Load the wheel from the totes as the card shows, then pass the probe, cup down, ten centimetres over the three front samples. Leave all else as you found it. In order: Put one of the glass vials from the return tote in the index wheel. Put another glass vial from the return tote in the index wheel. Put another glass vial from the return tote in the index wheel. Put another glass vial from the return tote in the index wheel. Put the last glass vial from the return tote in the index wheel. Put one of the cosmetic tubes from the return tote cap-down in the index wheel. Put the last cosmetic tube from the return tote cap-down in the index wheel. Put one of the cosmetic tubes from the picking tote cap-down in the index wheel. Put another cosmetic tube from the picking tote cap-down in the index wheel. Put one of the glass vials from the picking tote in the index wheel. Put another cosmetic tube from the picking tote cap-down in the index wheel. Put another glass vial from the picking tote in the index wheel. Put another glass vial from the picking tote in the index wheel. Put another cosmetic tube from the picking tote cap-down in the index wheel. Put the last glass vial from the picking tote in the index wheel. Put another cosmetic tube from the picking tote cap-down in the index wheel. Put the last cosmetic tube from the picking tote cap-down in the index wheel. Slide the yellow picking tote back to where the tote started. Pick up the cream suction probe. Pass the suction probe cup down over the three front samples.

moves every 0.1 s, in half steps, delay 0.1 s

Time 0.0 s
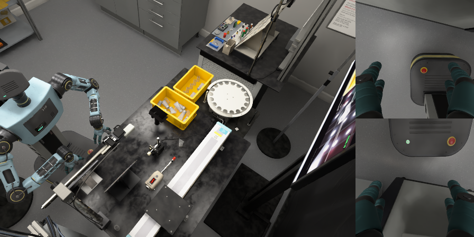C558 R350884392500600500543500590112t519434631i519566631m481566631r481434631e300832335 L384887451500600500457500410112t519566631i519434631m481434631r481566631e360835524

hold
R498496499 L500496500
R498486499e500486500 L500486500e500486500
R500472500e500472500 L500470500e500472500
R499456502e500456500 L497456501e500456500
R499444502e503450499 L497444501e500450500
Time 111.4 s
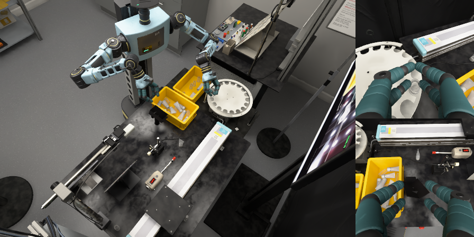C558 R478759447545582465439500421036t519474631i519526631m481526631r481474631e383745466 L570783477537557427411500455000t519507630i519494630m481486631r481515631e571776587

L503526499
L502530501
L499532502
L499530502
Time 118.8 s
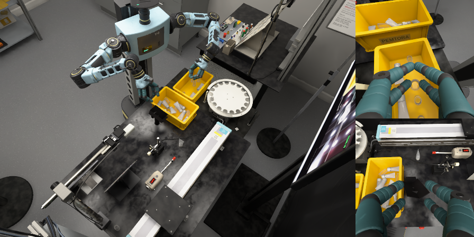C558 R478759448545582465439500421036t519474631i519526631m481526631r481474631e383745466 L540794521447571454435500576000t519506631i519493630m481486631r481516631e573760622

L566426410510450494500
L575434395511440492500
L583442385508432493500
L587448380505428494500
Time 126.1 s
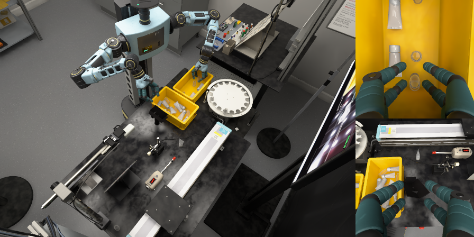C558 R478759448545582465439500421036t519474631i519526631m481526631r481474631e383745466 L552818537485597479419500559025t519521631i519479631m481479631r481521631e573757624

Lt500495500i500506500m500505500r500496500
Lt500495500i500506500m500505500r500496500
Lt500495500i500506500m500505500r500496500
Lt500495500i500506500m500501500r500499500
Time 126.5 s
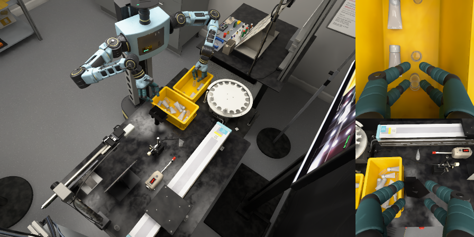C558 R478759448545582465439500421036t519474631i519526631m481526631r481474631e383745466 L552818537485597479419500559012t519514631i519486631m481484631r481517631e573757624

Lt500495500i500506500m500499500r500501500
Lt500495500i500506500
Lt500495500i500506500
Lt500495500
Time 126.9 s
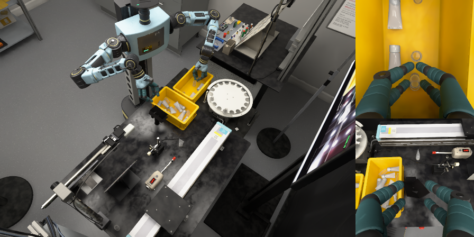C558 R478759448545582465439500421036t519474631i519526631m481526631r481474631e383745466 L552818537485597479419500559000t519508631i519493631m481484631r481518631e573757624

Lt500498499i500504498m500506498r500495499
Lt500497498i500506497m500508498r500493498
Lt500497500i500503499m500503500r500498500
Lt500496499i500506498m500504499r500496499
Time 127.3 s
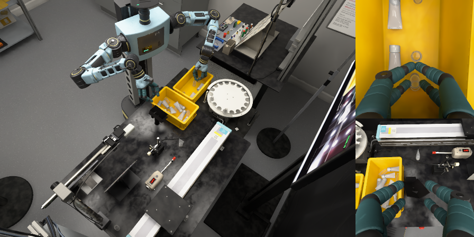C558 R478759448545582465439500421036t519474631i519526631m481526631r481474631e383745466 L552818537485597479419500559000t519507631i519494631m481485631r481516631e573757624

Li500507497m500504498
Lt500496498i500507497
hold
hold
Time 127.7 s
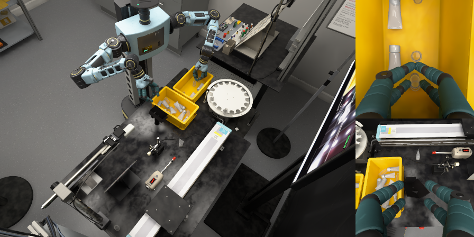C558 R478759448545582465439500421036t519474631i519526631m481526631r481474631e383745466 L552818537485597479419500559000t519506631i519494632m481485631r481517631e573757624

hold
L499474502t500497498i500506497
L499446502
L500414500
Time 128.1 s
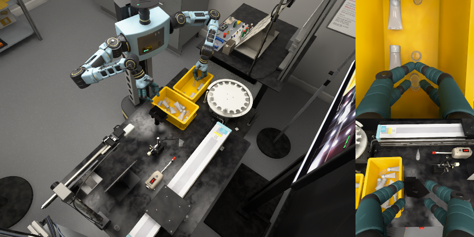C558 R478759448545582465439500421036t519474631i519526631m481526631r481474631e383745466 L552816537485597479419500559000t519506631i519494631m481485631r481517631e573756624

L499398502t500497499
L503394499502496501500i500505498
L509400496502490501500e508486484
L522420487504478502500t500497499e511492474
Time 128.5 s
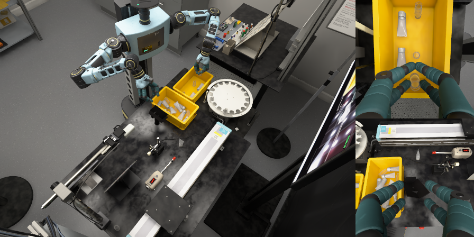C558 R478759448545582465439500421036t519474631i519526631m481526631r481474631e383745466 L553799537485597479419500558000t519507631i519494631m481485631r481517631e574753624

L535440480504468500500
L541462476504464500500
L544474475505462498500
L553478471505452498500t500498499
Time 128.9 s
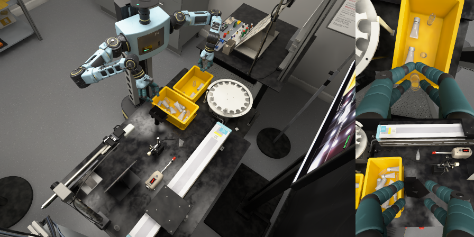C558 R478759448545582465439500421036t519474631i519526631m481526631r481474631e383745466 L559788534489597479410499543000t519507631i519494631m481485631r481517631e575752620

L562476466505442498500i500504498
L559478467504446497500
L550480471502454496500
L553480471500452496500
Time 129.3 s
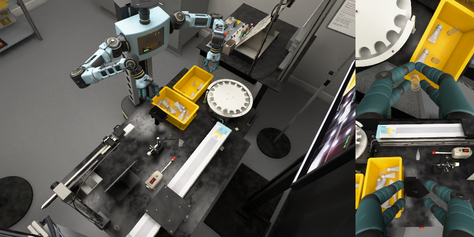C558 R478759448545582465439500421036t519474631i519526631m481526631r481474631e383745466 L569785528496598480401498513000t519507631i519494631m481485631r481517631e577754612

L561476468500446496500
L562478466500446496500
L556480470499450497500i500504498
L553480471497452496500
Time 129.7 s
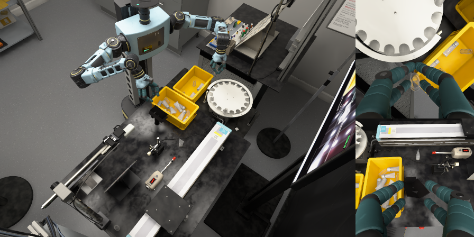C558 R478759448545582465439500421036t519474631i519526631m481526631r481474631e383745466 L581781521504598481402500478000t519507631i519494631m481485631r481517631e579755603

L555478472496450496500
L558476469496446496500
L560478465496446496500
L556482468496450496500e501488458
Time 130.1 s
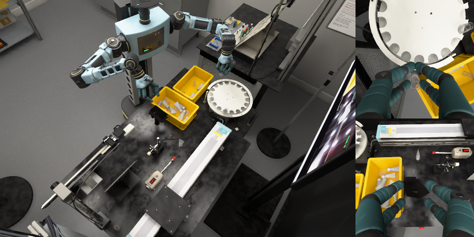C558 R478759448545582465439500421036t519474631i519526631m481526631r481474631e383745466 L591777516511598481414500449000t519507631i519494631m481485631r481517631e579754596

L547490474496458496500
L539508480494466495500
L530526484496472496500t500498499
L521546490497480496500
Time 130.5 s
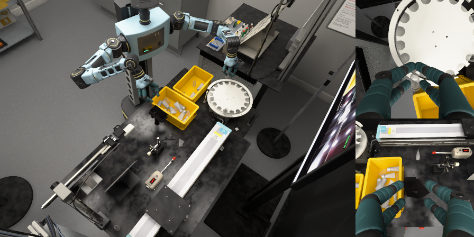C558 R478759448545582465439500421036t519474631i519526631m481526631r481474631e383745466 L599777512517597482426500432000t519507631i519494631m481485631r481517631e579753592

L511554496
L503540499498496499500t500499499
hold
L499504502
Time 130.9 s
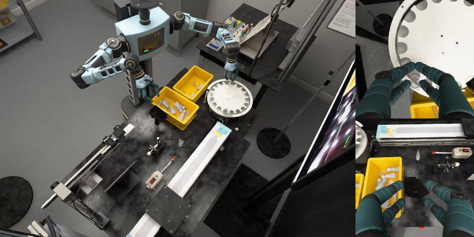C558 R478759448545582465439500421036t519474631i519526631m481526631r481474631e383745466 L601785511519597483431500427000t519507631i519494631m481485631r481517631e579756592

Lt500498499
hold
hold
L499506502496500500500
L501514503493500501500
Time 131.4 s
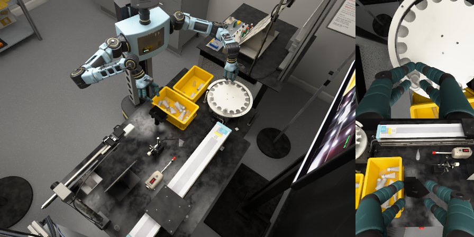C558 R478759448545582465439500421036t519474631i519526631m481526631r481474631e383745466 L601785511519597482431500428000t519507630i519494631m481485631r481517631e579756592

L501524503
L501530503
L499534502
L499532502
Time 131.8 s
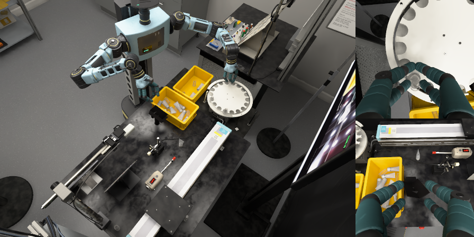C558 R478759448545582465439500421036t519474631i519526631m481526631r481474631e383745466 L601789511518596479431498428000t519507630i519494631m481485631r481517631e578758594

L498522504
Li500503498
Lt500502500i500498499m500502499r500498499
Lt500510500i500489500m500498500r500501499
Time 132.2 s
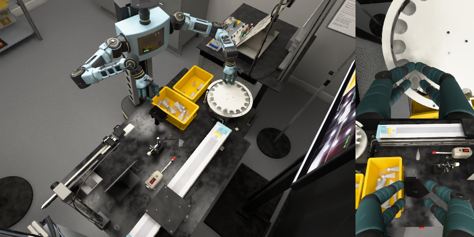C558 R478759448545582465439500421036t519474631i519526631m481526631r481474631e383745466 L601793511518596479431498428000t519507630i519494631m481485631r481517631e578759595

Lt500515501i500484501m500495501r500503500
Lm500495501r500504500
Lt500506500m500496500
L499494502i500497500r500502500
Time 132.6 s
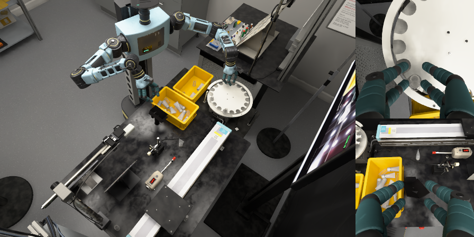C558 R478759448545582465439500421036t519474631i519526631m481526631r481474631e383745466 L601793511518596479431498428025t519521631i519480631m481481631r481519631e578759595

L499472502
L497450501499502502500
L489436504499508502500t500499500
L479440507499516502500i500501500
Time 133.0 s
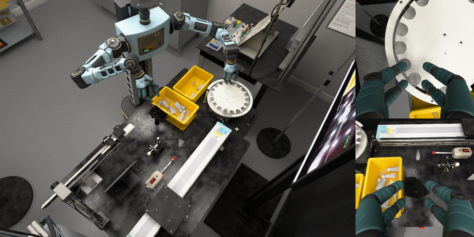C558 R478759448545582465439500421036t519474631i519526631m481526631r481474631e383745466 L601788511518596479431497428027t519522631i519479631m481480631r481521631e578758595

L465460512498528504500
L456482516498536504500t500502500i500499500m500498500r500502500
L450502520497542505500i500498500e500498536
L444514519497546505500
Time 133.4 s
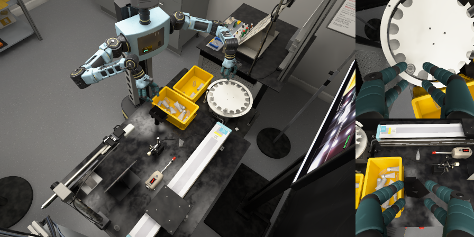C558 R478759448545582465439500421036t519474631i519526631m481526631r481474631e383745466 L594782513512596475418495443028t519522631i519478631m481479631r481522631e579756598

L433524522495554506500
L425528525492560507500m500499500
L432526524492556507500
L443522520493548505500
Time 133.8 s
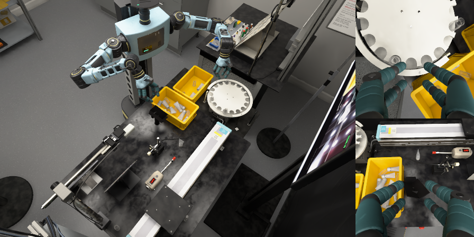C558 R478759448545582465439500421036t519474631i519526631m481526631r481474631e383745466 L582786516500595469404491473030t519523631i519477631m481478631r481522631e578757606

L438524520491550504500
L427528524488558505500
L427526526487558504500
L435524523485552504500
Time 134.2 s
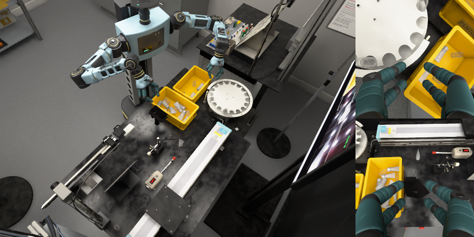C558 R478759448545582465439500421036t519474631i519526631m481526631r481474631e383745466 L572790519489593466401489501030t519523631i519477631m481477631r481522631e577757611

L440522521483548503500
L437524522481550502500
L419530527475562501500
L403536532469572500500
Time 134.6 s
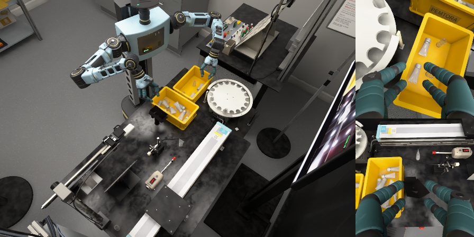C558 R478759448545582465439500421036t519474631i519526631m481526631r481474631e383745466 L561794523477589462406490532030t519523631i519477631m481477631r481522631e575756619

L406534531469568500500
L425528525473556500500
L456516516484534501500
hold
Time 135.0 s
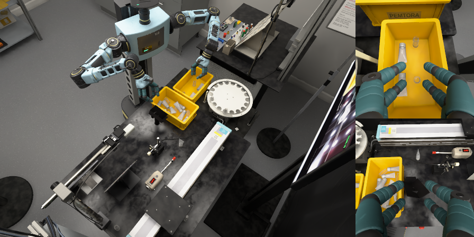C558 R478759448545582465439500421036t519474631i519526631m481526631r481474631e383745466 L546799527463583458425500566030t519523631i519477631m481477631r481522631e573753626

L494502504
hold
hold
L499518502
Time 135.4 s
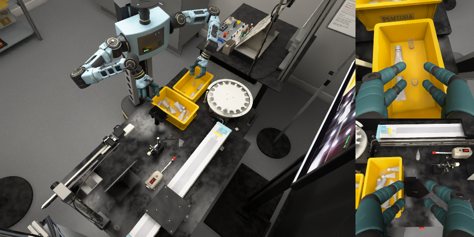C558 R478759448545582465439500421036t519474631i519526631m481526631r481474631e383745466 L544800528460582458428500569030t519523631i519477631m481477631r481522631e572753627

L499534502
L501544503
L501542503
L499544502
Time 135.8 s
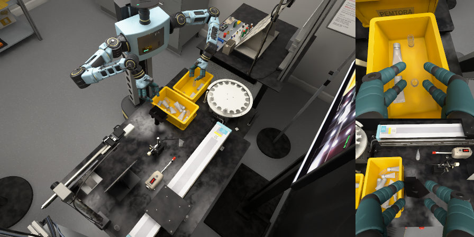C558 R478759448545582465439500421036t519474631i519526631m481526631r481474631e383745466 L544806528460582458428500569030t519523631i519477631m481477631r481522631e572754627

L499546502
L499546502
L499542502
L499526502
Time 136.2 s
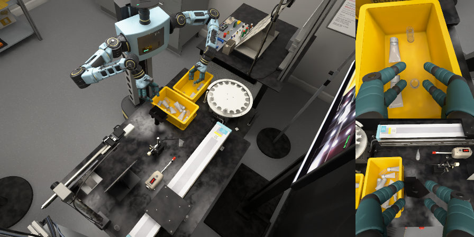C558 R478759448545582465439500421036t519474631i519526631m481526631r481474631e383745466 L544814528460582458428500569030t519523631i519477631m481477631r481522631e572756626

hold
hold
Lt500496500i500506500m500505500r500496500
hold
